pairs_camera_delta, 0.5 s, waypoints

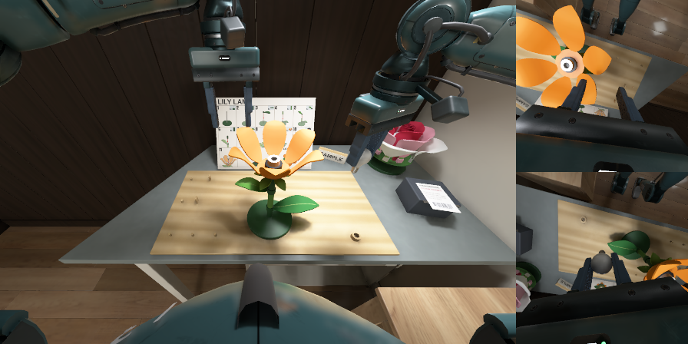R 213 -32 358, -1 74 67, -90 29 -33, 33. L -53 -105 352, 1 83 55, -100 4 -4, 55. Base. Head 0 42. Camera 513, 0 -74 -67

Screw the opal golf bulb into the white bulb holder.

R: position x=-99 y=-84 z=-33 rotation rx=-0.2 ry=-15.4 rz=-13.8 grip=-7 | L: position x=-59 y=+7 z=+12 rotation rx=-8.3 ry=-41.3 rz=-43.7 | base forward=+0 left=+0 turn_left=+0.0
